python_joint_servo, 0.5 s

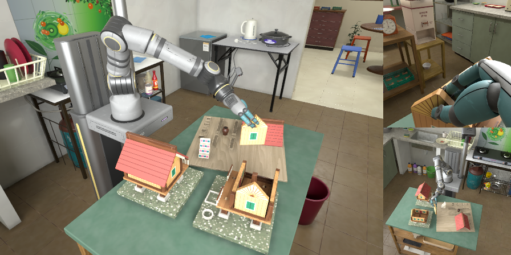R joints 48 33 65 107 78 -38 -29, 622 24 253, 60 39 -70, 54 -84 -1, 5, tips 13 31 105, 18 49 106, 3 49 107. Torso joints 582. Base. Camera 813 -649 641, -46 72 -52, 84 54 -1
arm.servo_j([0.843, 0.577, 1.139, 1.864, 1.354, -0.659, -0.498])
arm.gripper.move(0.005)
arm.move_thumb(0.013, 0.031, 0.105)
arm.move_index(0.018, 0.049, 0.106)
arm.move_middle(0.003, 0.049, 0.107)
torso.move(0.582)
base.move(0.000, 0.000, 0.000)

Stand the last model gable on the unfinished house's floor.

arm.servo_j([0.600, 0.737, 0.989, 1.534, 1.431, -1.005, -0.472])
arm.gripper.move(0.000)
arm.move_thumb(0.013, 0.042, 0.102)
arm.move_index(0.018, 0.044, 0.105)
arm.move_middle(0.004, 0.044, 0.104)
